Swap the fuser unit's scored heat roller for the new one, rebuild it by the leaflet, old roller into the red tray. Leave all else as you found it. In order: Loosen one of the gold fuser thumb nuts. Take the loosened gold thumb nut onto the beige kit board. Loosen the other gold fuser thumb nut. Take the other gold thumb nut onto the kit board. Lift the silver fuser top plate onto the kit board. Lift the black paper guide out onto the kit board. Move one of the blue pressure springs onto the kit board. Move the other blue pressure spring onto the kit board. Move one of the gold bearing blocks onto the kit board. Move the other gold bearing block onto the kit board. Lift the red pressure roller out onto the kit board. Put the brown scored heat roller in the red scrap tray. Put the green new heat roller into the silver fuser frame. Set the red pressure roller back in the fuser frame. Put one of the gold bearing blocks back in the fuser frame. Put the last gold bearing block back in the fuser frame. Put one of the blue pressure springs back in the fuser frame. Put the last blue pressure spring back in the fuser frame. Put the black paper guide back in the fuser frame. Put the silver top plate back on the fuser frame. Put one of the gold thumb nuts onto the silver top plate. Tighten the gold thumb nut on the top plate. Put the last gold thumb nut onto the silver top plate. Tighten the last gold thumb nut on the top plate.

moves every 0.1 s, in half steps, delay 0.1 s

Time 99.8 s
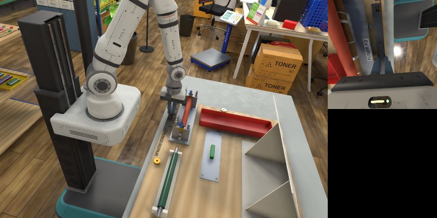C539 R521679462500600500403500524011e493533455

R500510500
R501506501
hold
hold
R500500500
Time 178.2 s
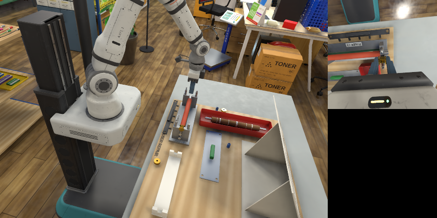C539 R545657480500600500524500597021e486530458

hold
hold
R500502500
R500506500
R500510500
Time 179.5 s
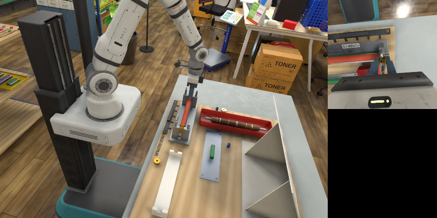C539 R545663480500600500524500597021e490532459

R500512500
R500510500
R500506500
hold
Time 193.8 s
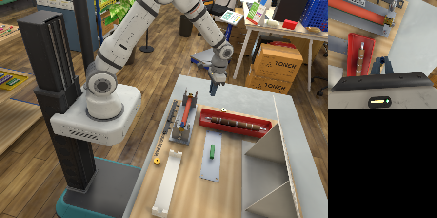C539 R568655478500600500485500599012e499536458

R403468507
R420492507
R442514503
R470534502
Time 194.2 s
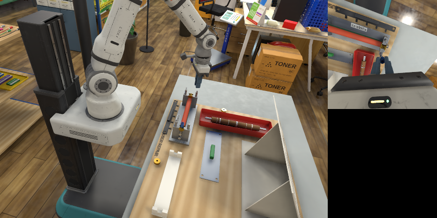C539 R547648480500600500485500599012e482528456

R490538502
R499526501
R499510499
hold
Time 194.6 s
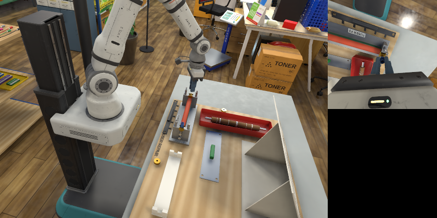C539 R545654480500600500485500599012e484529457

R500500500
hold
R500504500
R500506500
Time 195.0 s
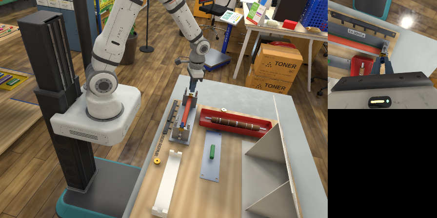C539 R545655480500600500485500599012e484529457

R500510500
R500512500
R500512500
R500510500
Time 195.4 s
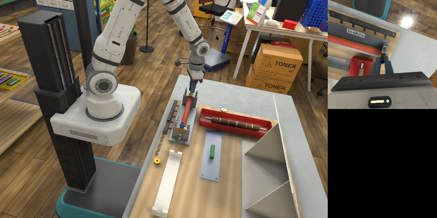C539 R545656480500600500485500599012e486529457

R500510500
R500512500
R500512500
R500510500
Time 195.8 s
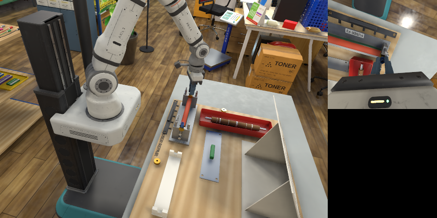C539 R545659480500600500485500599012e488530458

R500500500
hold
hold
hold
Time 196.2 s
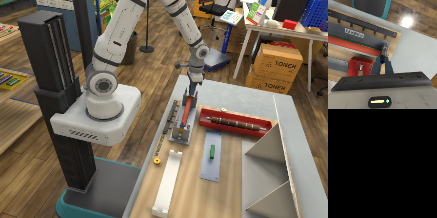C539 R545659480500600500485500599012e488530458

hold
hold
R500500500500500500513
hold
hold
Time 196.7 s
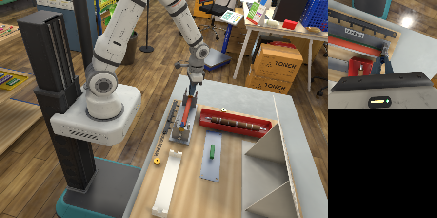C539 R545659480500600500485500599013e488530458

hold
hold
hold
R500498500
R499486499
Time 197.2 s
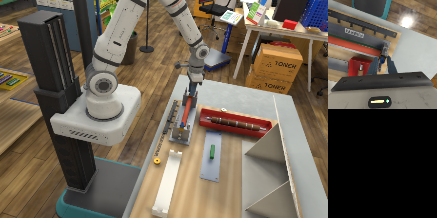C539 R545659480500600500485500599025e488530458

R499468499
R499450499500496500500
R496440496500488500500
R481452485500466500500
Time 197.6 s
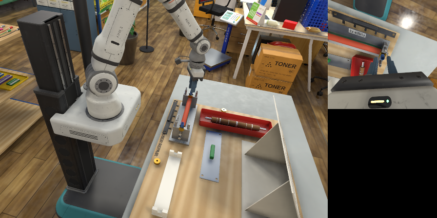C539 R545650479500600500481500598025e481527456

R461472472499442499500
R442502457499424499500
R430526448500414500500
R430548448500416500500
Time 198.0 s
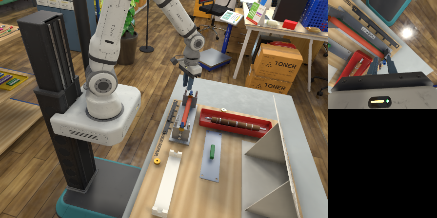C539 R534649471500600500436500577025e472524451

R436562451499422499500
R448574459497430500500
R461582469497440500500
R477574481499458501500
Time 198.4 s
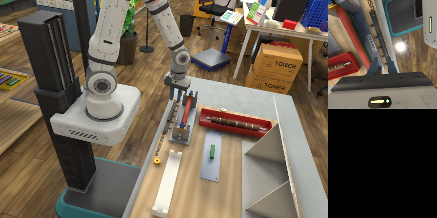C539 R523662464500600500408500540025e473524450

R487556491500476500500
R496530496500488500500
R499512499
hold
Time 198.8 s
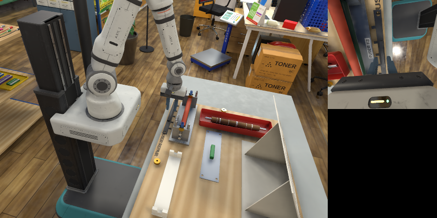C539 R521672462500600500403500524025e484528452

hold
R499514501
R499530501
R500538500
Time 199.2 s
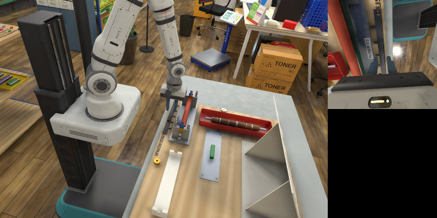C539 R521675462500600500403500524025e487530453

R500536500
R499524499
R500512500
R500504500
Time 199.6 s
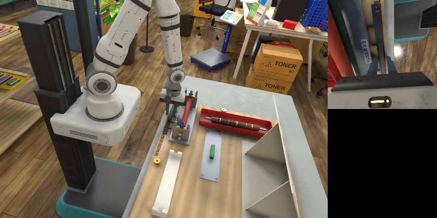C539 R521680462499600500403499524025e494533455

hold
hold
R500500500500500500475
hold
hold
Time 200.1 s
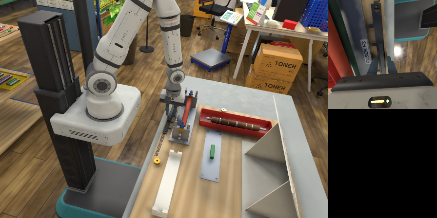C539 R521681462500600500403500524025e494533455

hold
hold
hold
R500496500
R500482500
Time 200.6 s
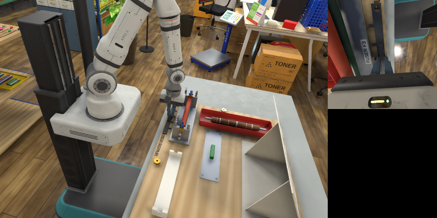C539 R521681462500600500403500524011e494533455

R499462499
R499436499
R499414499
R501400499
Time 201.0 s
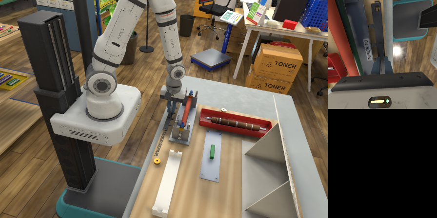C539 R521671462500600500403500524011e480526451

R504398496500498500500
R515402487
R523414478
R534442469
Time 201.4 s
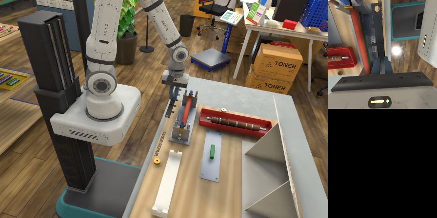C539 R523650460500600500403500523011e461522446

R540472463500498500500
R536502468
R525520477
R514518488
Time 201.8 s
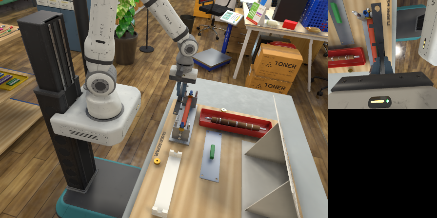C539 R530646453500600501403499522011e464522445

hold
hold
hold
R500502500
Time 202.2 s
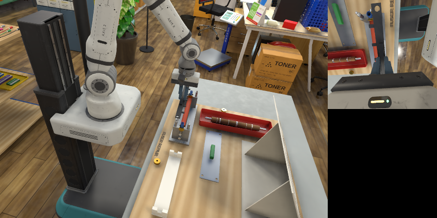C539 R531647452500600500403500522011e466522445

R499506501500504500500
R499508501
R500510500
R500510500
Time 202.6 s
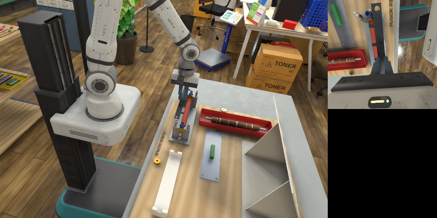C539 R531649452500600500403500524011e466523445

R500512500
R500512500
R500512500
R500510500
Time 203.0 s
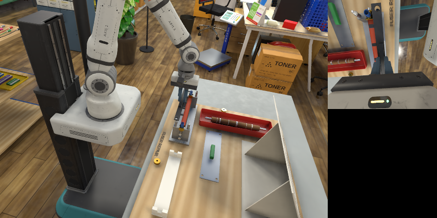C539 R531651452500600500403500524011e469523445

R500510500
R500512500
R500512500
R499512499
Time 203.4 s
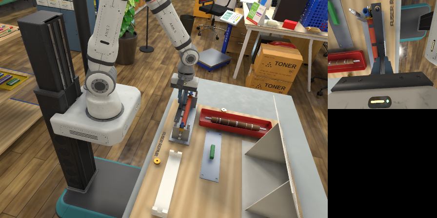C539 R531654452500600500403500524011e472524446

R499510499
R500510500
R500512500
R500512500
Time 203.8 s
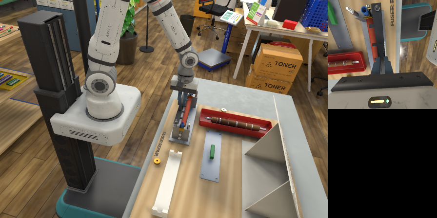C539 R531656452500600500403500524011e474524446

R500512500
R500510500
R500510500
R500512500
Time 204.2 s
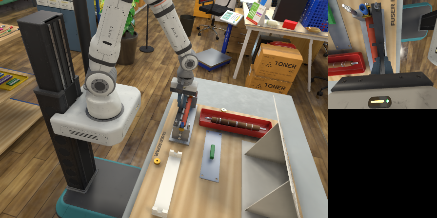C539 R531659452500600500403500524011e476525446

R500512500
R500512500
R500510500
R500500500
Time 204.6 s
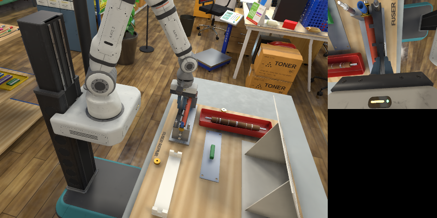C539 R531661452500600500403500524011e478526446

hold
hold
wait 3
R500500500500500500514
hold
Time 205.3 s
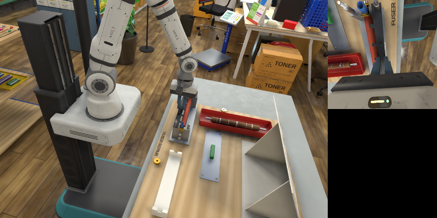C539 R531661452500600500403500524011e478526446

hold
hold
R500498500
R500486500
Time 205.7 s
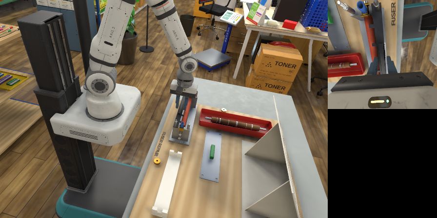C539 R531661452500600500403500524025e478526446

R500470500
R504462493
R509466484500500500504
R526484461
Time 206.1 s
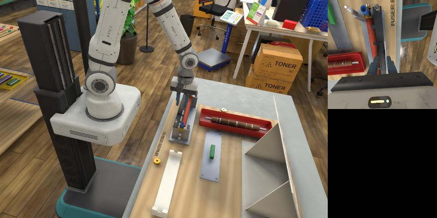C539 R531656452500600500403500524025e473524446

R542502441
R554518425
R557526419
R557532416
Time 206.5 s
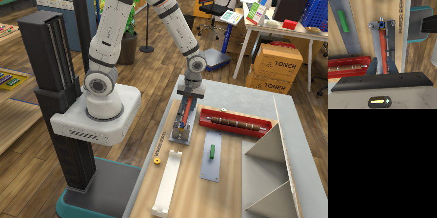C539 R539655441500600501403499524029e478526442

R558534417
R557538419
R555540420
R555540420
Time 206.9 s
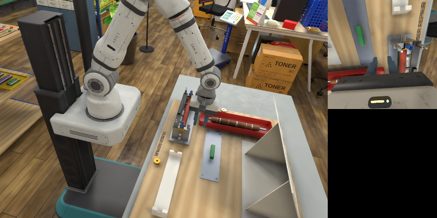C539 R552663422499600501403499524029e496534432

R553538423
R543532436
R531524455
R518514475
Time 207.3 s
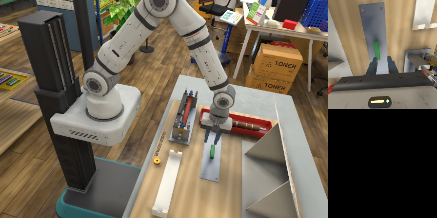C539 R561670408499600501403499524029e504540425

hold
R501500499499500499500
hold
hold
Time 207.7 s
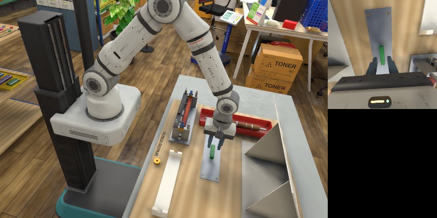C539 R563672405500600501403500524029e506542423

R500512503
R500526503
R500538503
R500538500
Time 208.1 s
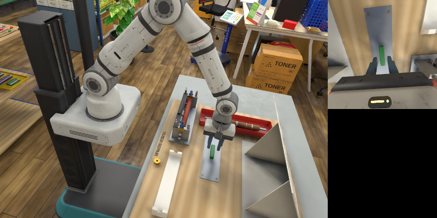C539 R563676406500600500403500524029e509544423

R500526500
R500514500
hold
hold
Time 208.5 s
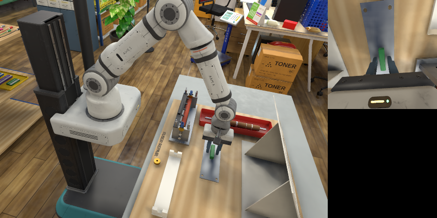C539 R563681406500600500403500524029e511547422

R500500500500500500471
hold
hold
hold
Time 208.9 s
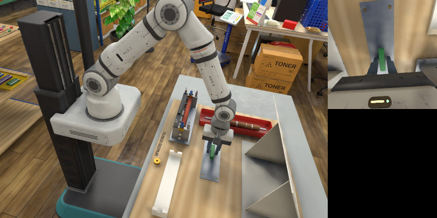C539 R563681406500600500403500524020e511547422

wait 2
R499498499
R499484499
R500466500
R497436506
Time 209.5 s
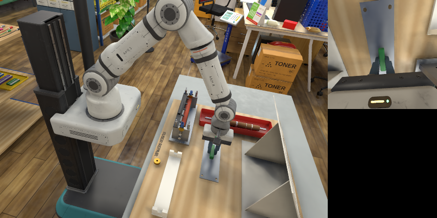C539 R563679405500600501403500524016e509545423

R492410514
R482398527
R474402542
R466416556500498500500
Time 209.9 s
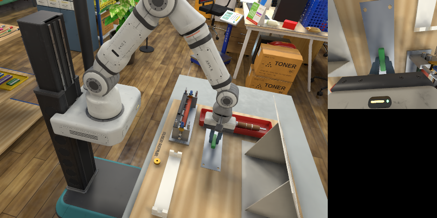C539 R561662409500600500403500524016e496535429

R461428568
R454442578
R450452585
R449466589
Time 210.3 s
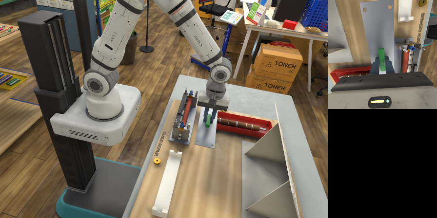C539 R552648424500600500403500523016e481527437

R448476591501498501500
R448488591
R449500587
R460512569
